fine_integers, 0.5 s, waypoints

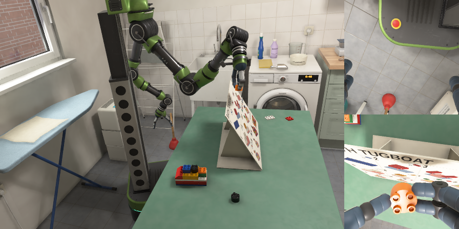R 474 -587 1186, -7 -12 -99, 10 99 -13, 24, tips 0 -20 128, 12 20 130, -12 21 130. L 104 219 614, 4 0 -100, -100 0 -4, 126, tips 0 75 145, 12 -74 147, -12 -74 147. Base. Camera 131 -1641 1627, 3 90 -44, 99 -9 -11
47351,-58686,118564,-1596,-30655,1922,2371,0,-2020,12834,1151,2025,13023,-1152,2098,13043,10392,21925,61378,-22006,22093,-461,12610,0,7517,14544,1152,-7404,14655,-1152,-7403,14656,0,0,0

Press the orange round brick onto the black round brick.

32580,-71241,115838,-3149,-30015,1196,875,0,-1392,12537,1152,1358,12729,-1151,1328,12740,10385,21920,61384,-22009,22095,-460,12610,0,7519,14542,1151,-7410,14652,-1152,-7410,14652,-9,-4,0
